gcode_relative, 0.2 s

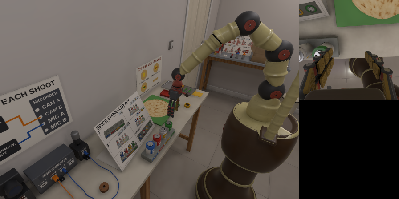R 523 225 1006, 0 1 -100, -1 -100 -1, 79. Base. Camera 162 1075 1695, 46 -70 -55, -83 -56 1

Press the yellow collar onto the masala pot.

G91 G1 X2.7 Y-54.6 Z-7.7
